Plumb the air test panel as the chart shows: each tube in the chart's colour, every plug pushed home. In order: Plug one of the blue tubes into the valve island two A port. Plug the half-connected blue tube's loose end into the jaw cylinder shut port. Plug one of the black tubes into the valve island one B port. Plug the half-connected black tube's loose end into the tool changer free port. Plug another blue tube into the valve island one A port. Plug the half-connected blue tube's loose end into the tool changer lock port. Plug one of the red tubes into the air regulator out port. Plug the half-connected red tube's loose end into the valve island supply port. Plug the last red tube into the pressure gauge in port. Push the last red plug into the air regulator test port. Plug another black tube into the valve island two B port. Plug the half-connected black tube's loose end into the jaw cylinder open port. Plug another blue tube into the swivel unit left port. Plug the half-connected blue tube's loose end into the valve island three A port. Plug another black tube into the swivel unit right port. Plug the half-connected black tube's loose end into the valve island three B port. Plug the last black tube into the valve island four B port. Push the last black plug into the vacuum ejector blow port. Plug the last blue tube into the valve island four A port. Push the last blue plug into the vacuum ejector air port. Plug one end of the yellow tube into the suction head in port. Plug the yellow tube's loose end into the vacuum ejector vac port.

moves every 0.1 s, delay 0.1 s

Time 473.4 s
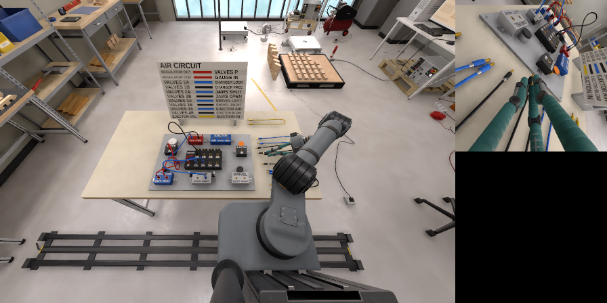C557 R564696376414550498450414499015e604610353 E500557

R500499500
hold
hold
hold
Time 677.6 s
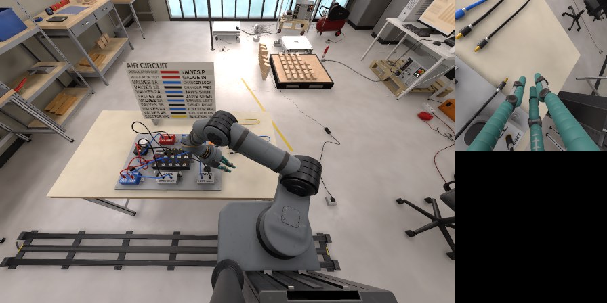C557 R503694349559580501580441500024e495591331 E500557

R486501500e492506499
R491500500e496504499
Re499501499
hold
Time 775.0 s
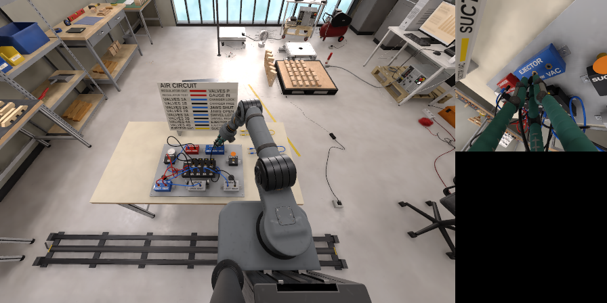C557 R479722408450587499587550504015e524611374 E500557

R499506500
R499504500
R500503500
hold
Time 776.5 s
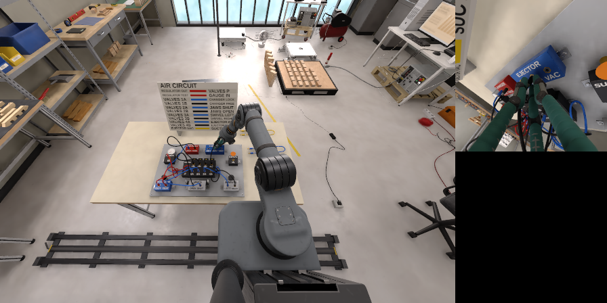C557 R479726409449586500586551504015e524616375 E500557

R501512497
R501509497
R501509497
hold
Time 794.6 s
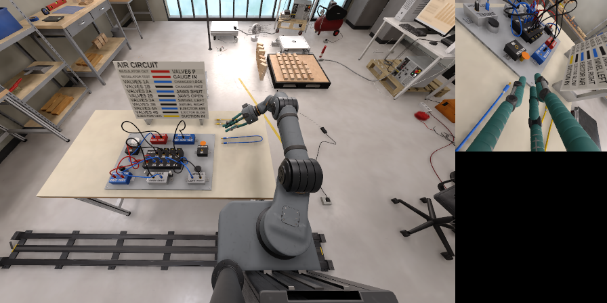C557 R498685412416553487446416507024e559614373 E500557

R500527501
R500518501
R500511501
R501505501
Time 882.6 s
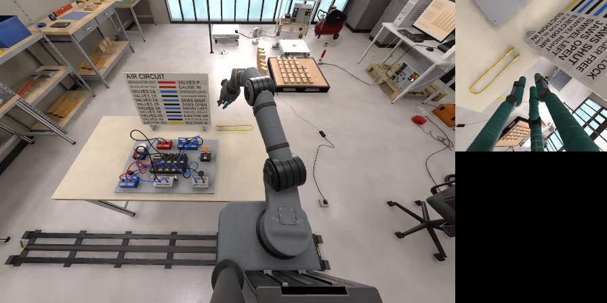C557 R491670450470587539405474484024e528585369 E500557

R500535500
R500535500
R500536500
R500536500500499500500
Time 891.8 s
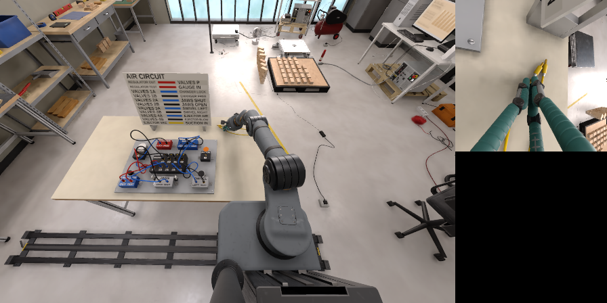C557 R494725449457581540436441549006e535630372 E500557

R500493499
R500495499
R500497500
hold
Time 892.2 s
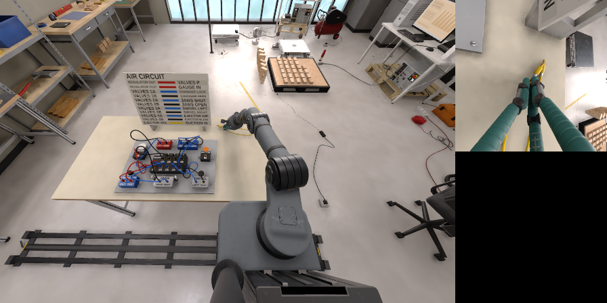C557 R495722449457581540436441549006e535628373 E500557

hold
hold
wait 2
R500497500
R500493499
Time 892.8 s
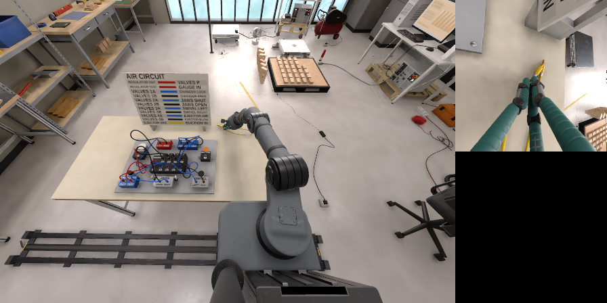C557 R495722449457581540436441549006e536627373 E500557

R501489495
R503487490
R507487481
R510490473499501500500
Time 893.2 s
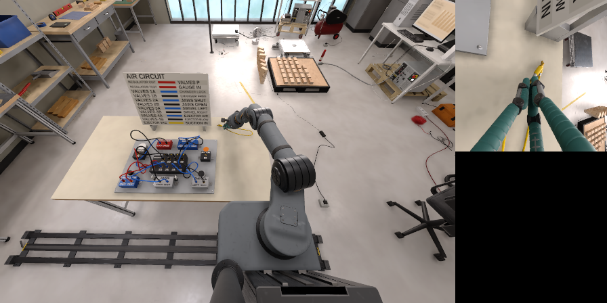C557 R496717446457581541436441549006e537621372 E500557

R512495465
R513498460
R513500459
R513500458499500501500
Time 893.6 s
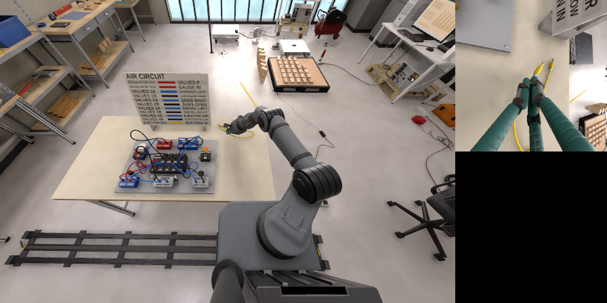C557 R501715431458581541437441551006e545613363 E500557

R512501458
R512501459500500500500
R512501460
R512502462499500501500
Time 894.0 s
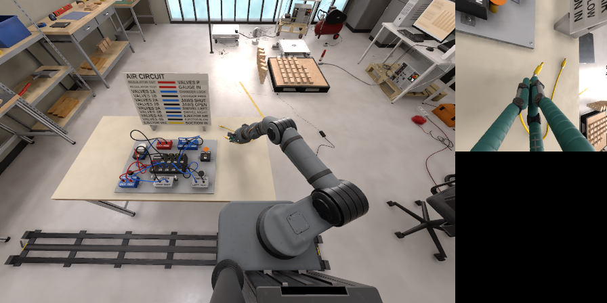C557 R507715413459581542437441551006e552612347 E500557

R510507469499501501500
R507512476
R504516485
R502517492
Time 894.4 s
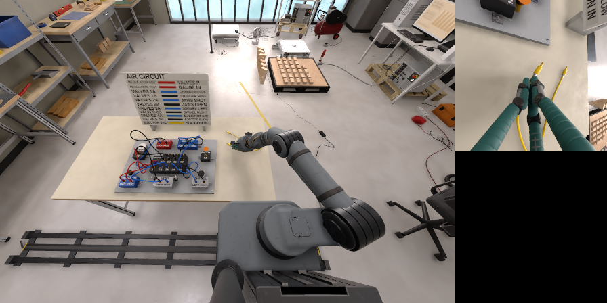C557 R511719400459581542438441552006e557616333 E500557

R501515498
R500511500
R500507500
R500504500
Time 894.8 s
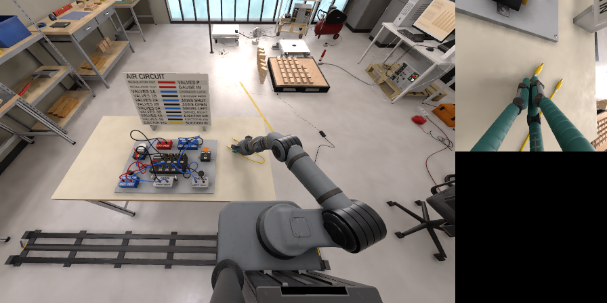C557 R512724399458581542438441552006e557620332 E500557

hold
R500500500500500500519
hold
hold
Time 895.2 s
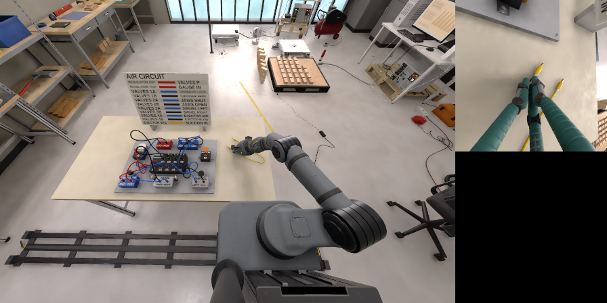C557 R512725399458581542438441552011e557621332 E500557

hold
hold
hold
hold
R500498500
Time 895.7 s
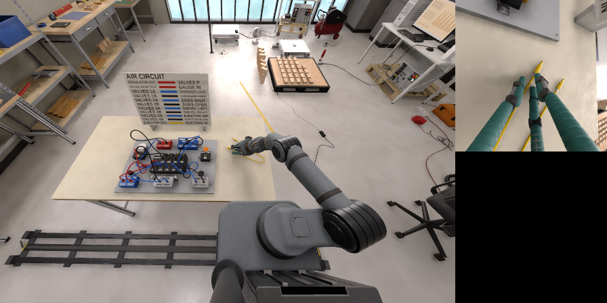C557 R512725399458581542438441552025e557621332 E500557

R500495500
R500492500500499500500
R500489499500498501500
R500488501500496502500
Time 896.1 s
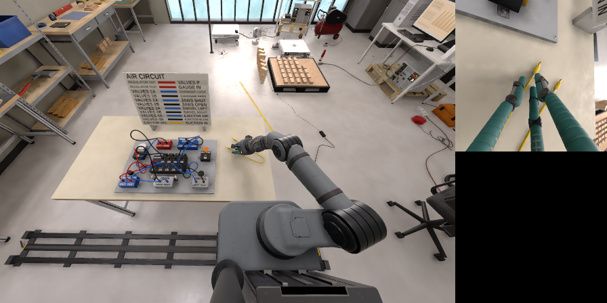C557 R512722399458581542438441551025e557619332 E500557

R499489502501493504500
R498491503502490506500
R497493504502488507500
R496494506502486508500
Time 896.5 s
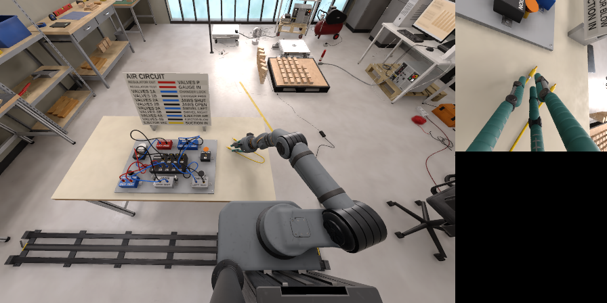C557 R511718400448577538436436543025e561617334 E500557

R496496506502485508500
R496496506502485508500
R496496505502485509500
R496496505502485509500
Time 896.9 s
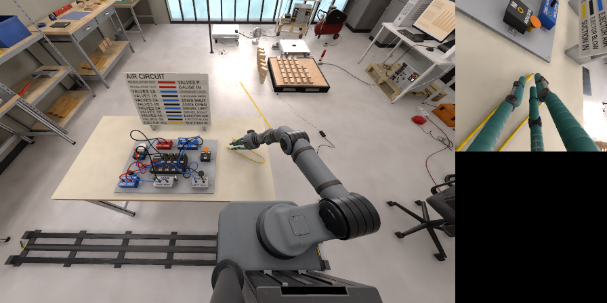C557 R509716403432569526437427526025e567622341 E500557

R496496506502485508500
R495496506502485508500
R495496506502486508500
R496497505502488507500
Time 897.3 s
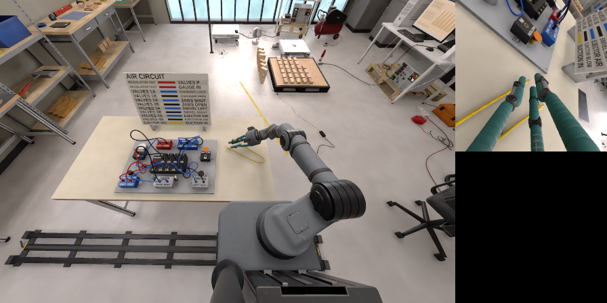C557 R507714405420559511442419510025e571631351 E500557

R497497505502490506500
R498498503501493505500
R499499502500496503500
R500499501500498501500
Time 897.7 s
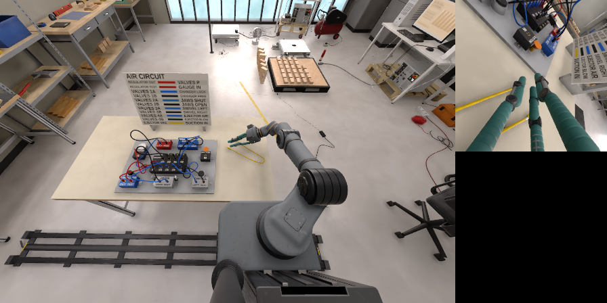C557 R506713406414552500448414501025e570639358 E500557

hold
hold
R500500500
hold
R501500501500502500500
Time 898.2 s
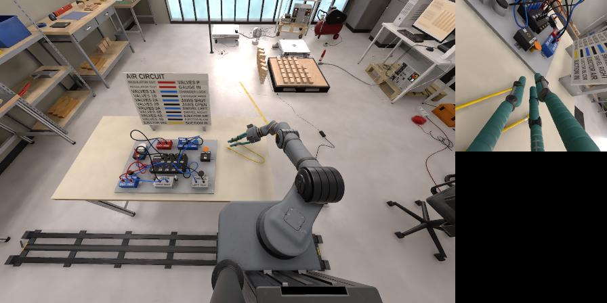C557 R506713407414551499449414500025e570640359 E500557

R502500502501504501500
R502500502501507501500
R503500503500510502500
R504500504501513502500
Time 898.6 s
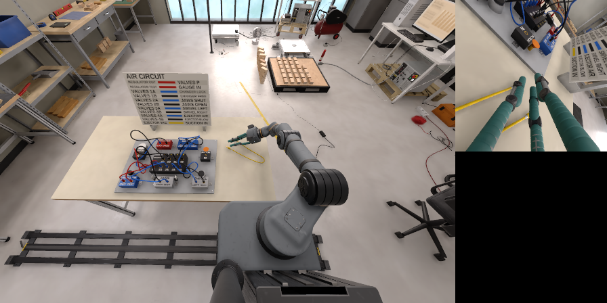C557 R506713407414551505449414503025e571640357 E500557

R504500505501515503500
R504500504501516503500
R504500505501516503500
R504500505501516503500
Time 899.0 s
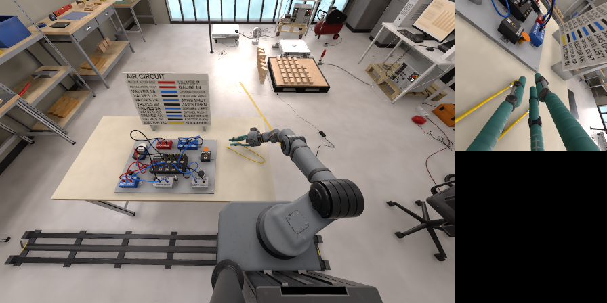C557 R508713409415547524454412512025e574639348 E500557

R504501505501516503500
R504501504501514502500
R503500503501512502500
R502500502500508502500
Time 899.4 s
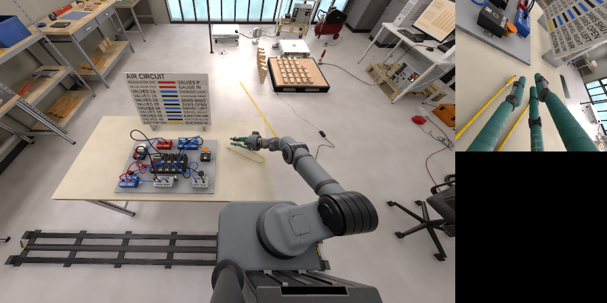C557 R510713411421544543461410521025e574639338 E500557

R501501501500505501500
hold
R500500500
hold
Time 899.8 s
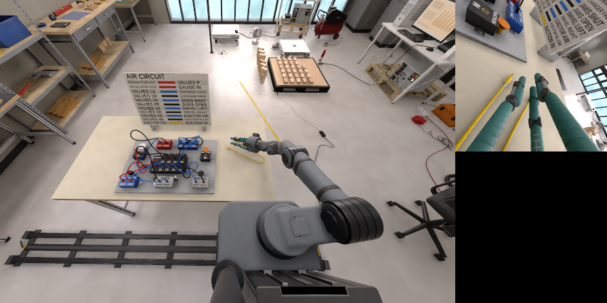C557 R510713412425542550465409524025e573640334 E500557

hold
R499502498499500498500
R497504495498500497500
R494506491496499494500
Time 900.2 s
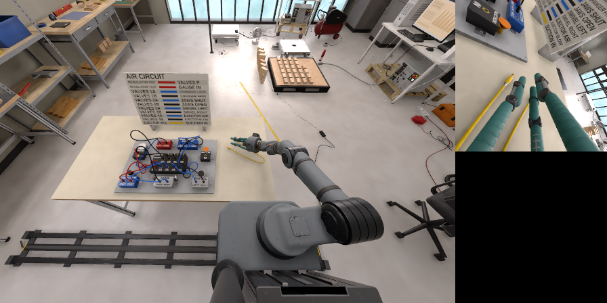C557 R510714411426545549463411525025e572638334 E500557

R492508488495498492500
R491511487494498491500
R492514488495499492500
R494514492497499495500
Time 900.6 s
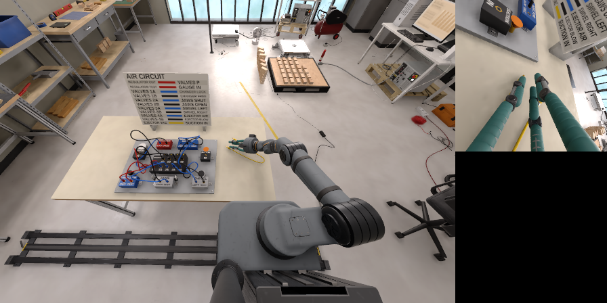C557 R506719406431557544452418531025e567633335 E500557

R497515495498499497500
R499513499
R500511500
R500507500
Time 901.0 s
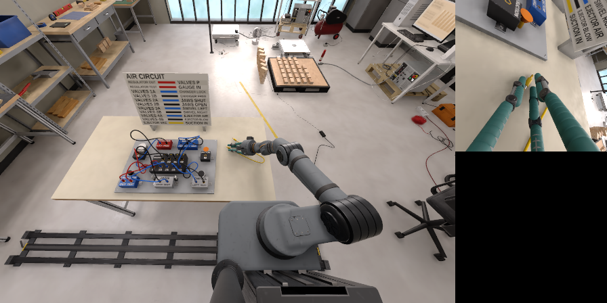C557 R505724404432560542449420532025e566635335 E500557

R500505499
hold
hold
R500502500499500500475
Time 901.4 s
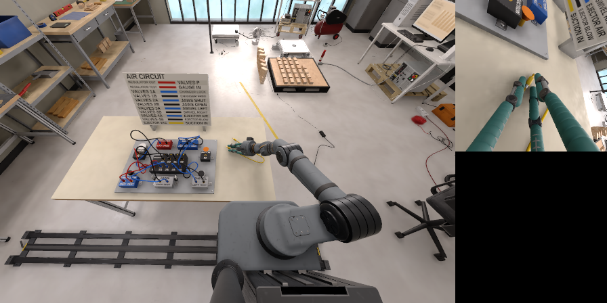C557 R506725405432559543450419531025e566637336 E500557

hold
hold
hold
hold
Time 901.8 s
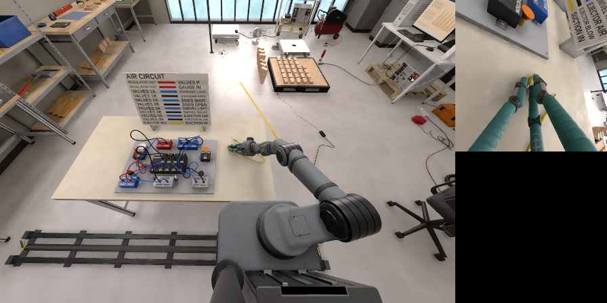C557 R506725404432559542450420532016e566637336 E500557

hold
R500500500
hold
hold
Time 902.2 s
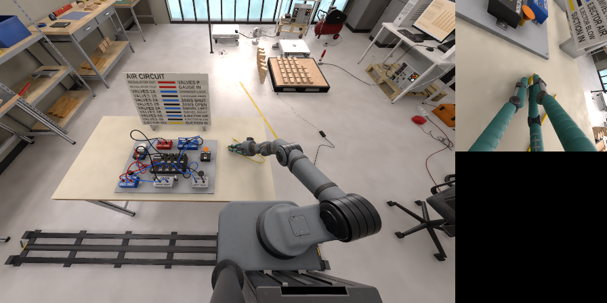C557 R506726404432560542450420532015e566637336 E500557

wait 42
R500497500
R500493500
R500486500
R500481500
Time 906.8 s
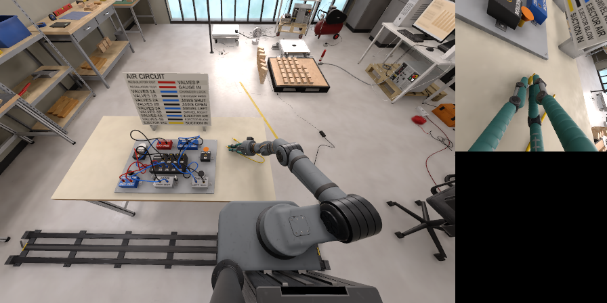C557 R506723404432560542450420532015e566634335 E500557

R500477500
R500478500500500500500
R499482500
R499488500
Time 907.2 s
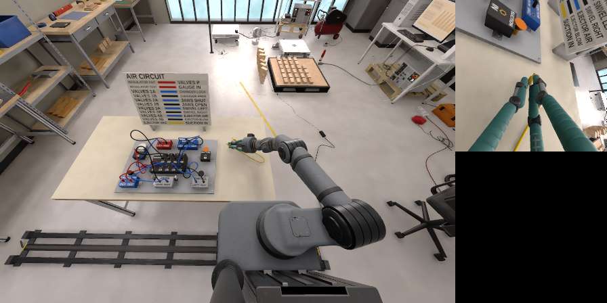C557 R506715404432560543450420532015e566627335 E500557

R500494500
R500499500
hold
hold
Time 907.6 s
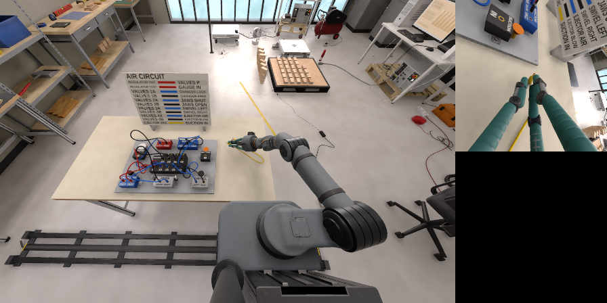C557 R506712404432560543450420532015e566624334 E500557

hold
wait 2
R500495500
R500489500
R500479500
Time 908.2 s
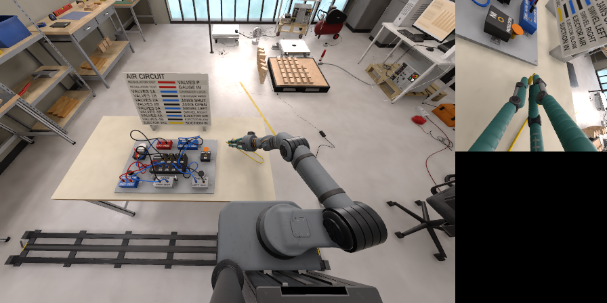C557 R505710404432559543450420532015e566622334 E500557

R500471500
R500463500
R500458500
R500456500
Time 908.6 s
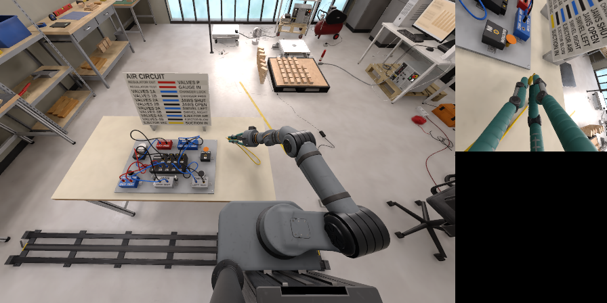C557 R506697404432559543450420532015e566613333 E500557

R499456500
R498460500498501500500
R497467499496502499500
R496475499493505499500
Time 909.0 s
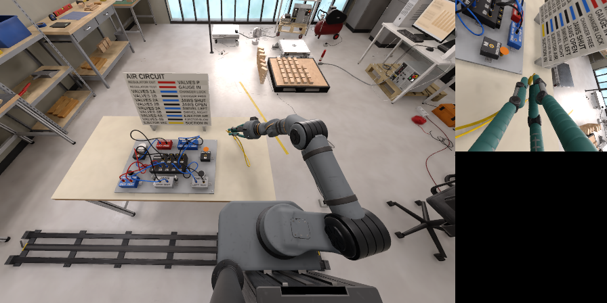C557 R505677404433561543450421535015e565593330 E500557

R494483499490507499500
R492491499487509498500
R491496498486510497500
R491498498486511497500
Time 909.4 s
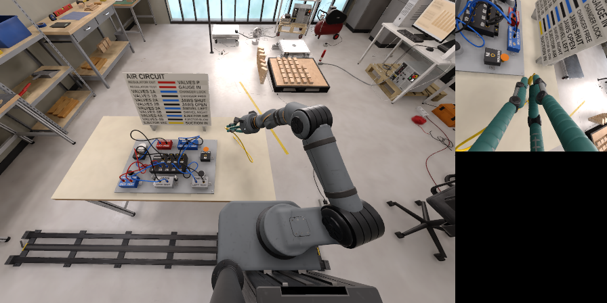C557 R502672404439568540454428552015e562584332 E500557

R491498497485511498500
R490498497485511498500
R490498498485511498500
R491498498485511497500
